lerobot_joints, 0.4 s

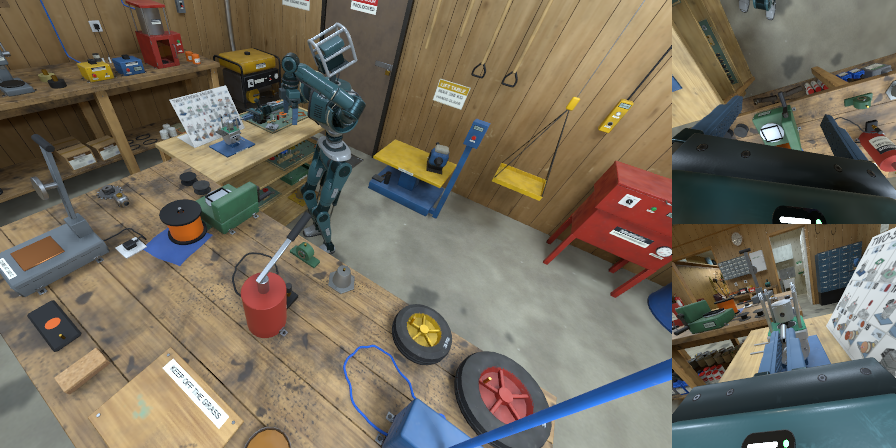R joints -23 56 6 99 -9 30 -119, 468 -374 1019, 85 52 1, 52 -85 0, 8. L joints 151 56 -118 87 -59 115 -150, 389 357 1351, 0 0 -100, 0 100 0, 110. Torso joints 487. Base. Camera 767 1513 1887, -37 -62 -69, -90 41 12
{"right_j1.pos": -23.1, "right_j2.pos": 56.2, "right_j3.pos": 5.6, "right_j4.pos": 98.8, "right_j5.pos": -8.9, "right_j6.pos": 30.3, "right_j7.pos": -118.8, "right_grip.pos": 8, "left_j1.pos": 150.9, "left_j2.pos": 56.1, "left_j3.pos": -118.4, "left_j4.pos": 87.4, "left_j5.pos": -58.8, "left_j6.pos": 115.0, "left_j7.pos": -149.8, "left_grip.pos": 100, "t1.pos": 487.1, "forward.pos": 0.0, "left.pos": 0.0, "turn_left.pos": 0.0}

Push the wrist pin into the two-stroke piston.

{"right_j1.pos": -10.8, "right_j2.pos": 55.5, "right_j3.pos": -4.5, "right_j4.pos": 96.8, "right_j5.pos": -11.5, "right_j6.pos": 24.9, "right_j7.pos": -117.1, "right_grip.pos": 0, "left_j1.pos": 150.9, "left_j2.pos": 56.1, "left_j3.pos": -118.4, "left_j4.pos": 87.5, "left_j5.pos": -58.8, "left_j6.pos": 115.0, "left_j7.pos": -149.8, "left_grip.pos": 100, "t1.pos": 487.1, "forward.pos": -0.1, "left.pos": -0.1, "turn_left.pos": 0.0}
